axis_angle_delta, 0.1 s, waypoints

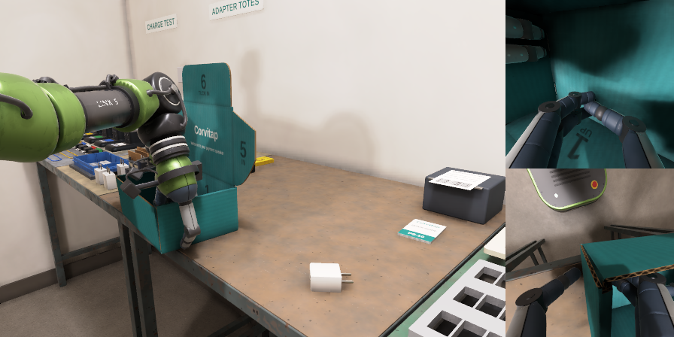R 391 -104 23, 11 19 -98, 19 96 21, 32, tips 0 -22 143, 12 28 146, -12 27 146. L 485 -12 18, 7 -51 -85, 23 84 -49, 0, tips 0 1 140, 12 -1 143, -12 1 144. Base. Camera 49 -602 299, 71 66 -26, 67 -74 -3

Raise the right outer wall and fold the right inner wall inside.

right position: 0.0 -0.3 0.1; rotation: -0.98 0.08 -0.19 1.0; gripper: 1.1; thumb: 0.0 0.8 -0.1; index: 0.0 -1.1 -0.2; middle: 0.0 -1.2 -0.2
left position: -0.2 0.0 -0.5; rotation: 0.92 0.38 -0.09 0.8; thumb: 0.0 0.8 0.4; index: 0.0 -0.3 0.3; middle: 0.0 -0.4 0.2
base: 0.0 0.0 0.0
